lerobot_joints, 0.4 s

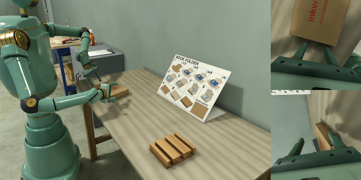R joints 16 34 -24 92 106 -37 -147, 532 -163 78, 62 74 -26, -16 -21 -96, 84. L joints 88 27 -118 118 62 -74 -107, 409 70 50, 38 -14 -91, -79 -57 -24, 60. Torso joints 388. Base. Camera 481 -1236 592, 15 89 -43, 99 -17 -1
{"right_j1.pos": 15.9, "right_j2.pos": 33.5, "right_j3.pos": -24.0, "right_j4.pos": 92.1, "right_j5.pos": 106.3, "right_j6.pos": -37.0, "right_j7.pos": -147.3, "right_grip.pos": 76, "left_j1.pos": 87.6, "left_j2.pos": 26.6, "left_j3.pos": -118.4, "left_j4.pos": 117.8, "left_j5.pos": 62.3, "left_j6.pos": -74.3, "left_j7.pos": -106.7, "left_grip.pos": 55, "t1.pos": 388.1, "forward.pos": 0.0, "left.pos": 0.0, "turn_left.pos": 0.0}

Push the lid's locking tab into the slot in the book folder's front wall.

{"right_j1.pos": 7.5, "right_j2.pos": 48.4, "right_j3.pos": -23.8, "right_j4.pos": 114.4, "right_j5.pos": 72.2, "right_j6.pos": -31.1, "right_j7.pos": -103.8, "right_grip.pos": 76, "left_j1.pos": 98.7, "left_j2.pos": 24.0, "left_j3.pos": -114.3, "left_j4.pos": 120.6, "left_j5.pos": 77.4, "left_j6.pos": -79.7, "left_j7.pos": -106.3, "left_grip.pos": 55, "t1.pos": 388.0, "forward.pos": -0.1, "left.pos": 0.1, "turn_left.pos": 0.0}
